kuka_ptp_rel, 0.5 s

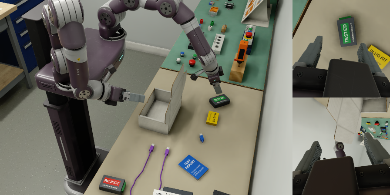R joints 42 -2 49 136 -87 -60 149, 307 -152 287, 59 63 -51, -81 44 -39, 94. L joints -5 49 29 67 128 -30 -109, 584 234 131, 27 37 -89, 40 -88 -24, 78. Torso joints 860. Base. Camera 664 -953 1059, -27 70 -66, 94 35 0

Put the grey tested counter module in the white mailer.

L: PTP_REL {A1 0.90, A2 -0.75, A3 3.89, A4 -0.20, A5 3.82, A6 5.83, A7 15.23}
